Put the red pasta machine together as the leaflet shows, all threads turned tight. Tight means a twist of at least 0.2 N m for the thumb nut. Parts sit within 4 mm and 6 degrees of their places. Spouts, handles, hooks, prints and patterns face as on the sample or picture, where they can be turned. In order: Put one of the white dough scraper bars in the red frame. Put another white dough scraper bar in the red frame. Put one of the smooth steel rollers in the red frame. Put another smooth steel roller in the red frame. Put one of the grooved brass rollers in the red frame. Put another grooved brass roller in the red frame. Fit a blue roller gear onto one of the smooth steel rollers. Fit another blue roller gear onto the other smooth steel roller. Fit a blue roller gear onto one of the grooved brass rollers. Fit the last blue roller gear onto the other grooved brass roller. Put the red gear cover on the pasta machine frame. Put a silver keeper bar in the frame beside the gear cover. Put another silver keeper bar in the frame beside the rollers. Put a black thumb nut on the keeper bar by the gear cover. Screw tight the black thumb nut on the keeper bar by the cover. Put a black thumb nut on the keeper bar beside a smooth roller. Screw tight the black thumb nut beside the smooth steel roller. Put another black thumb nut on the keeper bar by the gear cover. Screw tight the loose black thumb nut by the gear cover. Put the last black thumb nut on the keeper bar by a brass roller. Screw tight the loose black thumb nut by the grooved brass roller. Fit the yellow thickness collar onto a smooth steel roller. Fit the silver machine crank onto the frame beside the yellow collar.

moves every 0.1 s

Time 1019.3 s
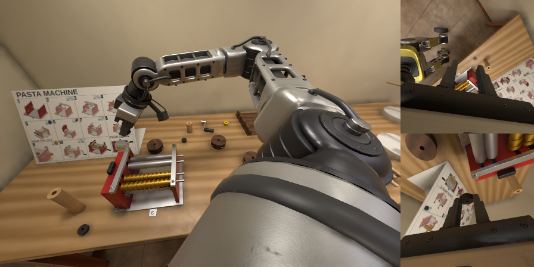C542 R435570330445583499502500400024e537520347 L403514233500600500433500574037e403489167 E448542

R493494473500485503500
R496505486500492502500
R499512495
R500510500
hold
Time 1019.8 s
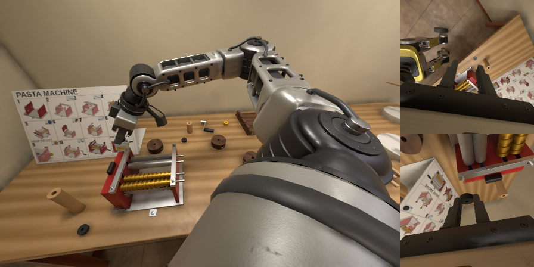C542 R434572325443582493512500401024e535521347 L403514233500600500433500574037e403489167 E448542

hold
hold
R501506500
R501512500
R501516500
R501516500
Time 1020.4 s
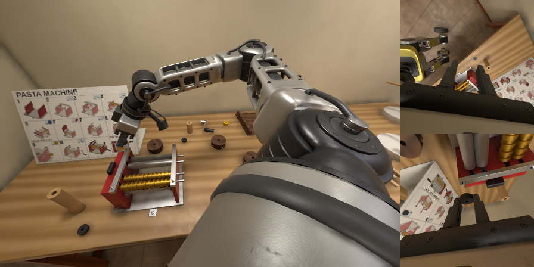C542 R434577325443582493512500401024e535522347 L403515233500600500433500574037e403489167 E448542

R501513500
R500510500
R500508500
R500507500
R500504500
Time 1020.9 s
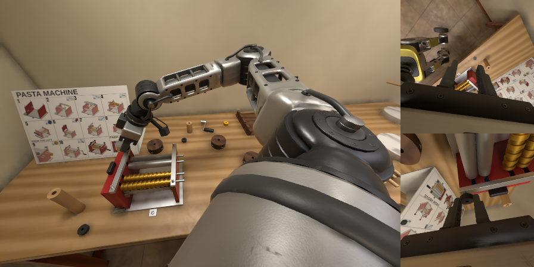C542 R434582325443582493512500401024e534525347 L403515233500600500433500574037e403489167 E448542

hold
hold
R500501500500500500514
hold
hold
hold
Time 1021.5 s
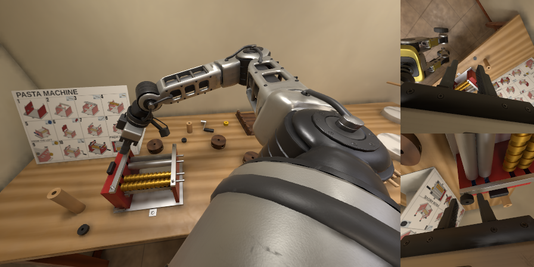C542 R435583325443582493512500401038e534525347 L403515233500600500433500574037e403489167 E448542

R500500500500500497500
R500501500501500492500
R500501500502500484500
R501502500503500477500
R502502501504500473500e455481493
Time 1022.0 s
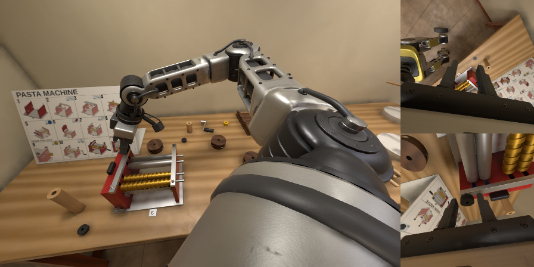C542 R435583325462592495512500401038e524521347 L403514233500600500433500574037e403489167 E448542

R502502501504500472500
R502500500503500476500
R502499499502500482500
R501499500501500489500
R500500500
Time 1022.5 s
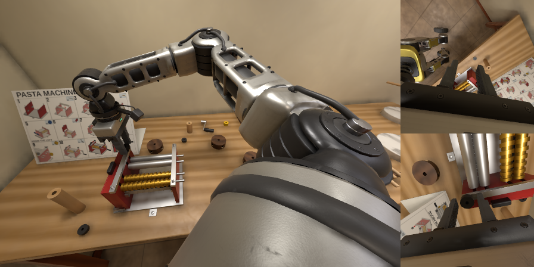C542 R436583325499600500512500401038e505516342 L403515233500600500433500574037e403489167 E448542

hold
hold
hold
R500501500
R501501501501500500462
hold
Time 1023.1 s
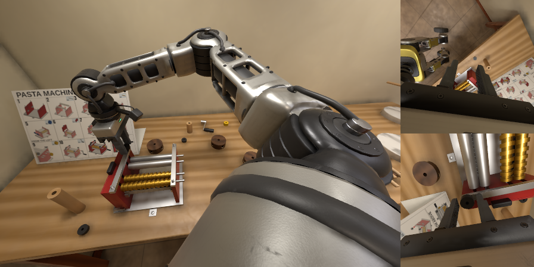C542 R436584325500600500512500401024e505516341 L403515233500600500433500574037e403489167 E448542

R500500500
hold
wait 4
R500500500500522500500
R500500500500544500500
R500500500500552500500
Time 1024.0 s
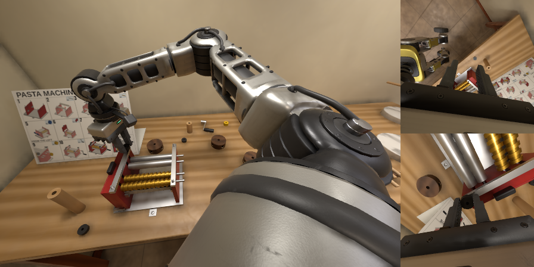C542 R436584325500600500472500404024e505515341 L403515233500600500433500574037e403489167 E448542

R500500500500552500500e498494498
R500500501500553500500
R500500501500553500500
R500500501500553500500
R500500501500553500500
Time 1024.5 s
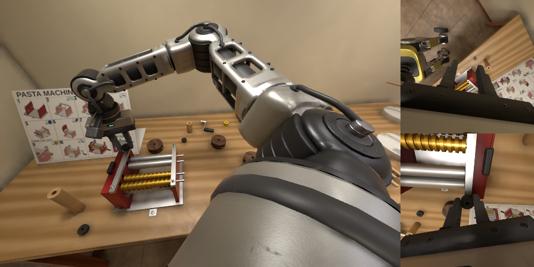C542 R436584325500600500405500470024e504513341 L403514233500600500433500574037e403489167 E448542

R500500501500552500500e499493498
R501500501501552500500
R501500501500553500500
R501500501500553500500
R501500501500553500500
